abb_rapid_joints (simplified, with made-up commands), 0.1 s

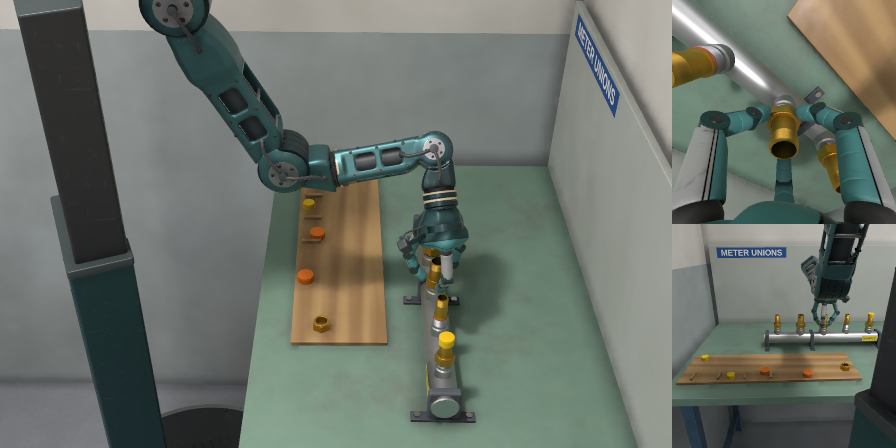R joints 20 21 80 -39 -92 -105, 460 -214 925, 0 0 -100, 18 98 0, 34, tips 0 -26 151, 21 12 151, -22 12 151. Torso joints 811. Base. Camera -158 -1288 1960, 29 75 -60, 93 -36 0
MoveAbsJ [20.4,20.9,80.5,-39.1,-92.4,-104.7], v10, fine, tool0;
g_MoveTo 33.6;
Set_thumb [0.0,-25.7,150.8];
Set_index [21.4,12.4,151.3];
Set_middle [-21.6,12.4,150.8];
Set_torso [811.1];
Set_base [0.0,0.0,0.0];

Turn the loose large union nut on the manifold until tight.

MoveAbsJ [20.4,20.7,80.9,-39.0,-92.0,-105.6], v20, fine, tool0;
g_MoveTo 30.7;
Set_thumb [0.0,-25.7,150.3];
Set_index [21.0,11.9,150.8];
Set_middle [-21.1,12.0,150.3];
Set_base [0.1,0.0,0.0];
